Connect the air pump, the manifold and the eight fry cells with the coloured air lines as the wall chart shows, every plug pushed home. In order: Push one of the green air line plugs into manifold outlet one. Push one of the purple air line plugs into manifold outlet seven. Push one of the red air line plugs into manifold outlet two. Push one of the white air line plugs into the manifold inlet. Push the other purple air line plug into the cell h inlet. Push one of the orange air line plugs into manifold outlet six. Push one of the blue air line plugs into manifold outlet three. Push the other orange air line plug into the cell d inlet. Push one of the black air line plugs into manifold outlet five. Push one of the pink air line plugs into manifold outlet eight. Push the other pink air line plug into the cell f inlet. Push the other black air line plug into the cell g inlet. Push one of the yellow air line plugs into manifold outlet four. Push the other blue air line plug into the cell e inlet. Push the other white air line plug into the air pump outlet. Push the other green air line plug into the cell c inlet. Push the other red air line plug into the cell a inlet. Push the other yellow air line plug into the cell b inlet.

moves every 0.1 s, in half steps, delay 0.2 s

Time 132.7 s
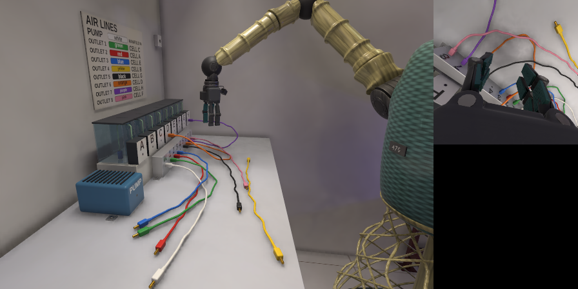C517 R496554516499600501542501409060e596433537

R540500401499456498500e504490489
R539500403499456498500e498490488
R539500403499456498500e496492485
R540502401499458498500e492492484
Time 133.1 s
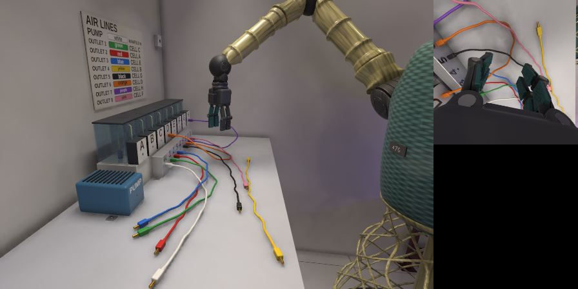C517 R505554495500600501570501429060e598429534

R540504401498460501500e487494482
R537512404498460501500e479496478
R538526406499460498500e469502472
R535542411499464498500e459508466
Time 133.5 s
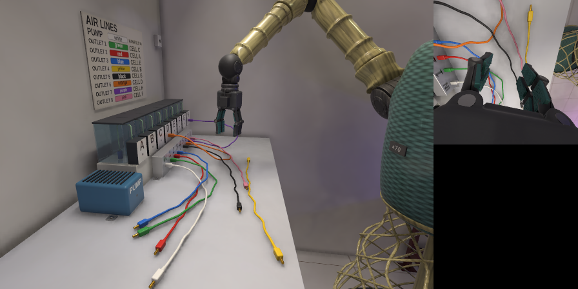C517 R515555473499600501589501455060e596427529

R533554418497466500500
R531560422497468500500
R530560426499470498500
R524550438499474498500
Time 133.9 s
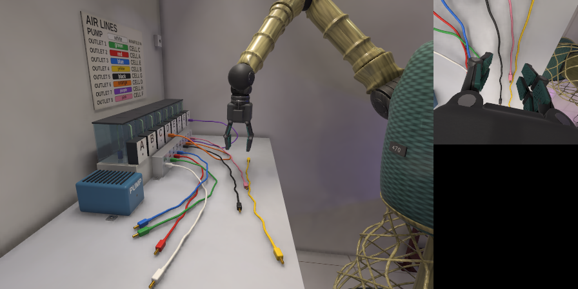C517 R522564454500600500598501481060e587428521

R518538453498480501500
R511520475498488501500
hold
R500500500
